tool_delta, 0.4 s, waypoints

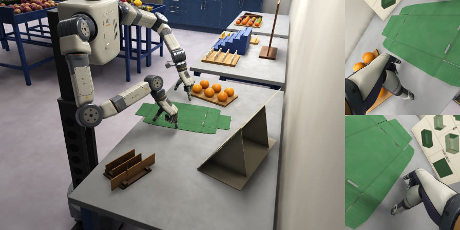R -3 732 1194, -21 98 2, 97 21 -13, 70, tips 15 -12 123, 15 102 125, 6 43 75, -10 40 66, -21 39 60. L 89 731 1524, -15 98 14, -72 -21 66, 72, tips 15 12 123, 15 -106 124, 6 -44 74, -10 -40 66, -22 -39 60. Base. Camera 1624, 2 50 87, 100 -4 0

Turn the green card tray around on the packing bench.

R503501510t501500500i500504498m500500500r500500500l500500500 L503499510500500500501t500500501i500499501m500500500r499500500l501500500 B500500500
